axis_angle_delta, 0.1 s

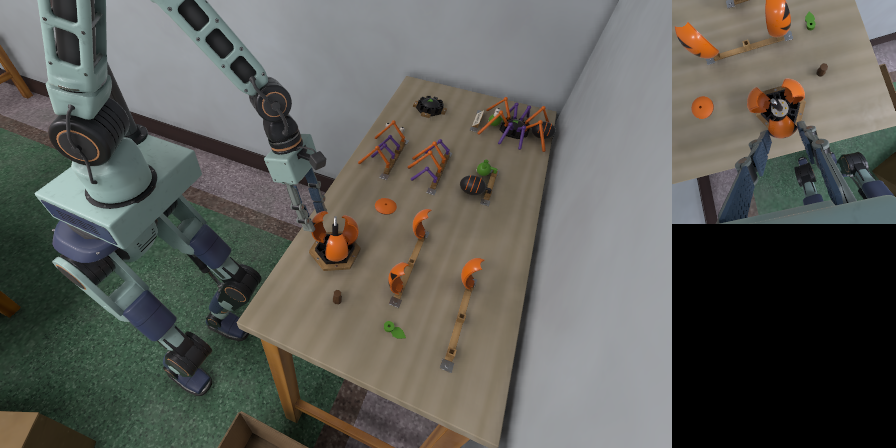R 429 148 909, 29 -2 -96, -1 -100 2, 48. Base. Camera 720 -367 1569, -27 59 -76, 90 43 1

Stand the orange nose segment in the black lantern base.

position: 0.1 0.0 -0.6; rotation: -0.23 -0.96 0.16 0.4; gripper: 4.2
